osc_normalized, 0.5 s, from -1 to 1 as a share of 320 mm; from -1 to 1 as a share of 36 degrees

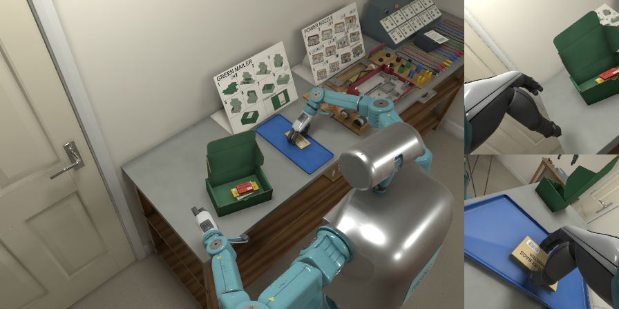R 569 -311 19, 0 0 -100, 10 100 0, 52, tips 15 13 124, 21 81 125, 4 80 125. L 443 343 182, 34 -23 -91, -92 14 -37, 85, tips 15 3 124, 21 -96 125, 4 -97 125. Base. Camera -95 739 1336, 47 -44 -76, -69 -73 0

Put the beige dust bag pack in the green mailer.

[-0.046, 0.058, 0.132, -0.014, 0.007, -0.178, 0.22, 0.000, 0.000, 0.000, 0.000, 0.000, 0.000, 0.000, 0.000, 0.000, 0.000, 0.000, 0.000, 0.000, 0.000, 0.000, -0.76, 0.000, 0.000, 0.000, 0.000, 0.000, 0.000, 0.000, 0.000, 0.000, 0.000, 0.000, 0.000]
